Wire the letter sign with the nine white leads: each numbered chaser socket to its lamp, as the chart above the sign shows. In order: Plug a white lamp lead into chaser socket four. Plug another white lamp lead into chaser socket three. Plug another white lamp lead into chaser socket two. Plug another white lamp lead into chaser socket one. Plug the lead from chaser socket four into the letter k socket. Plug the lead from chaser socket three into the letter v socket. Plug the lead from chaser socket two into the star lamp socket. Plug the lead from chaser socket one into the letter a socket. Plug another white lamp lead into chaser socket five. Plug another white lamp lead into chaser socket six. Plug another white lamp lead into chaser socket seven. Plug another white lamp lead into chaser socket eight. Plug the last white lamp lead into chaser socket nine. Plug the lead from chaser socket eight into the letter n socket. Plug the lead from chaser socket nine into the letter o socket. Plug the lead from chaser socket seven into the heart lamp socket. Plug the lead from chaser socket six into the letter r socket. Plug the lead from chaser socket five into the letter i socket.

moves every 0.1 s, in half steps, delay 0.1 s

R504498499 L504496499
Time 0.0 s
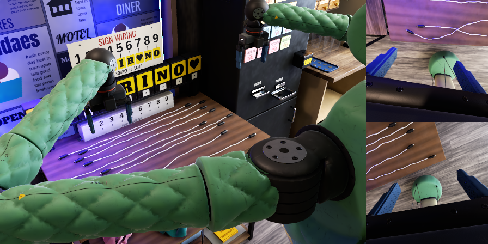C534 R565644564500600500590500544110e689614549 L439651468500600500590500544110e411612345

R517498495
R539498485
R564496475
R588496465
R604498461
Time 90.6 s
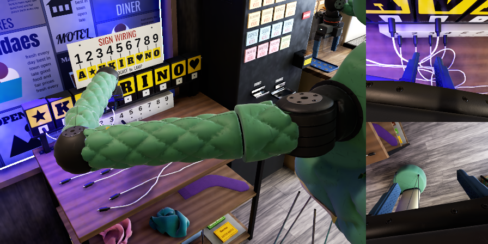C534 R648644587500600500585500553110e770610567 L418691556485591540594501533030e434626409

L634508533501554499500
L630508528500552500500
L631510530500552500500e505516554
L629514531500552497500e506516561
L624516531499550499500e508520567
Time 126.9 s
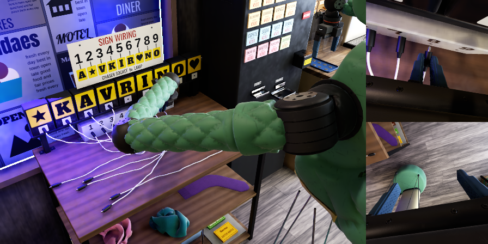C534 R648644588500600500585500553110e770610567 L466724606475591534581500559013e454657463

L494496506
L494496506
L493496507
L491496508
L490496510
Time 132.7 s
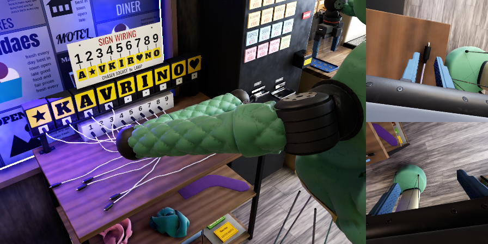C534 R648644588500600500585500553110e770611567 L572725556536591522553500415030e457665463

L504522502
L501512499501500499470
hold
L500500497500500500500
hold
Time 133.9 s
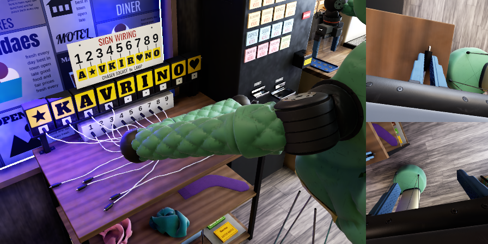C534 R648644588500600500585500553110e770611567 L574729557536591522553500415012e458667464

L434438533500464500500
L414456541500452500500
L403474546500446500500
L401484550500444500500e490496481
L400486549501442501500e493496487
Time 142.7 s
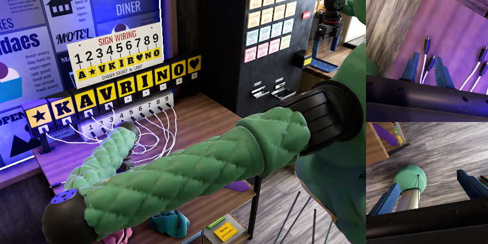C534 R647644587500600500585500553110e770611567 L431717460473591468424500565030e445628357

L482550476501492501500
L486544480
L493534487500498500500
L496522493
L500512497500500500470
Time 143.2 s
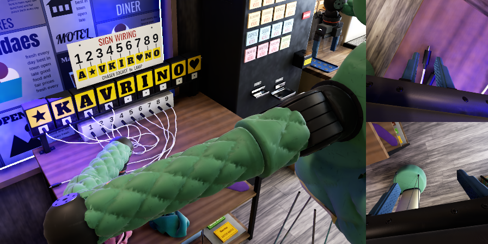C534 R647644587500600500585500553110e770611567 L427729455475591466420500560030e445630357

hold
L503500500
hold
hold
hold
L503476497
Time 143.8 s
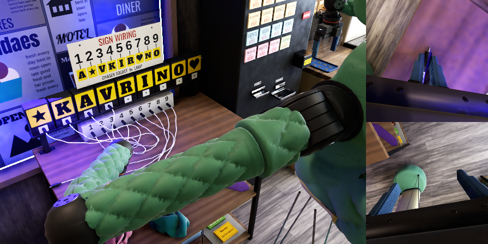C534 R647644587500600500585500553110e770611567 L426731455475591466420500560012e445631357

L503448500
L507418516500506500500
L515406539500514500500
L527420574500528500500
L536444604499540501500
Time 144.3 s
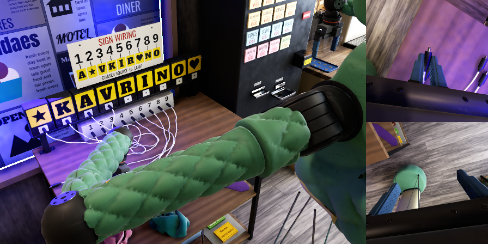C534 R647644587500600500585500553110e770611567 L428716459473591468423500564012e445627356

L540462620499546501500e478558584
L541466624500548500500e480552592
L541466624501548501500
L543468620501548501500
L543468620500548500500
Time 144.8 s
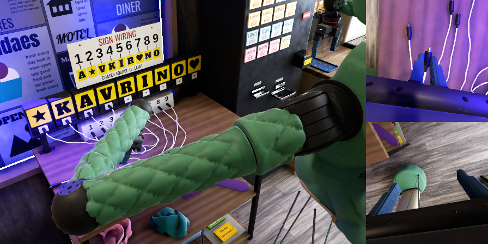C534 R647644588500600500585500553110e770610567 L438705490462591481456500590012e441640376

L544468624501548499500
L541472621503546500500e494526603
L544476624501548501500
L543478623500546500500
L544480624501546499500
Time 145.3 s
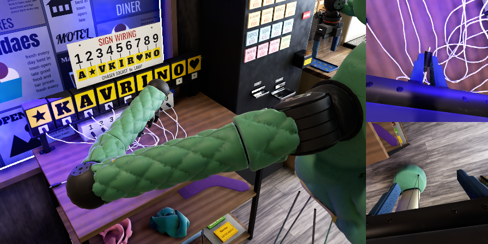C534 R647644587500600500585500553110e770610567 L450698524458591499499500600012e439649402

L544484621503542500500e509516605
L545488625503542500500e512510611
L543492623501542501500
L543496623500542500500
L543500623501540499500
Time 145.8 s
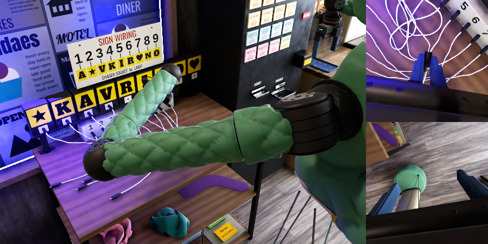C534 R648644588500600500585500553110e770610567 L462695558461591516540501592012e442652430

L544502624503540500500e529508602
L541502621503540500500e532504600
L540502620501540499500e536502601
L532504608501534499500e536502590
L521504594503526500500e535500580
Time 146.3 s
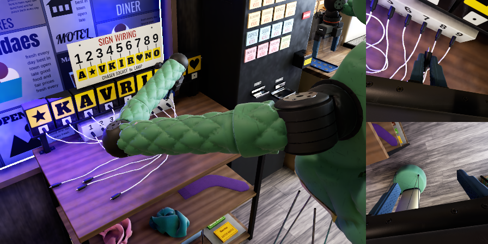C534 R648644588500600500585500553110e770610567 L474696593470591529571501571012e449654457

L503504575503518500500
L488508551500510500500
L479508536
L480506528
L484502515503500500500
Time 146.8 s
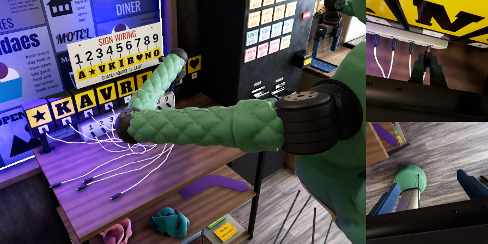C534 R648644588500600500585500553110e770610567 L475698612475591533581501559012e456653471

L494500503
hold
hold
hold
hold
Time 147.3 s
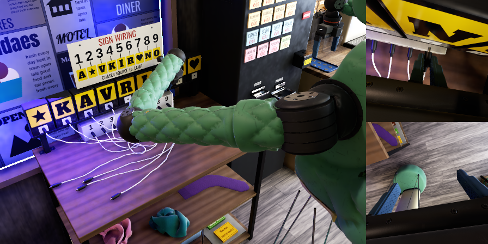C534 R648644587500600500585500553110e770610567 L473699614475591534581500559012e457653472

L499496496
L497496494
hold
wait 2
L500498500
L498502504
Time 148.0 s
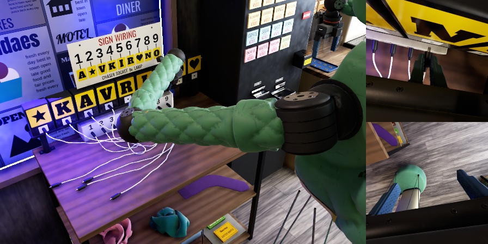C534 R648644587500600500585500553110e770610567 L473699614475591534581500559012e456653472

L497502506
L494500506
L493496507
L493496507
L494496506
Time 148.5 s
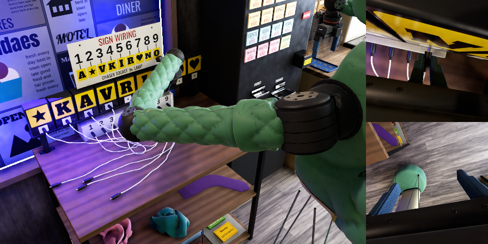C534 R648644588500600500585500553110e770610567 L472699616475591534581500559012e457654473

L491496505
L490496510
L488496511
L488496511
hold
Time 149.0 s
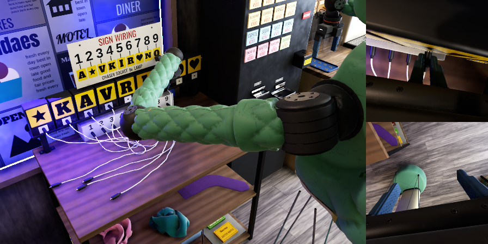C534 R648644587500600500585500553110e770610567 L471699618476591533581500559012e459653475

hold
L499496499
L500496494
L502496493
hold
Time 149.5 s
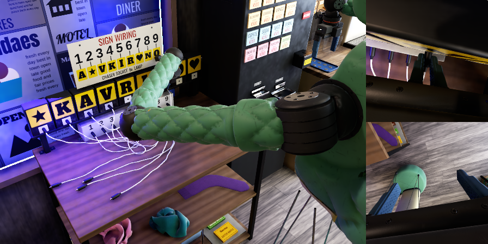C534 R647644588500600500585500553110e770610567 L471699618475591534581500559012e458654475

hold
L502494496
hold
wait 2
L500494494500500500518
hold
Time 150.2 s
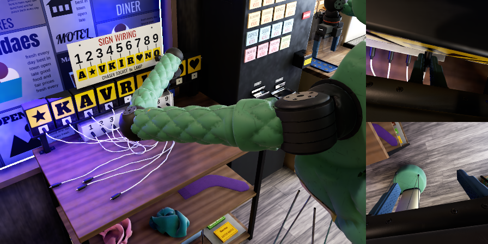C534 R648644588500600500585500553110e770610567 L471699618475591534581500559012e458654475

hold
hold
L502490493
L509470486
L514454462500496500500
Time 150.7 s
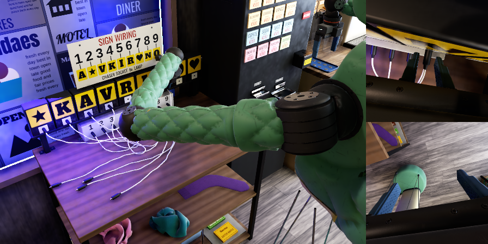C534 R648644587500600500585500553110e770610567 L471698617475591534581500559030e458653474

L512456422500488500500
L501468385500476500500e466500433
L480488369499464499500e465504420
L465502362499458499500e469510413
L462510362499456499500e472510410
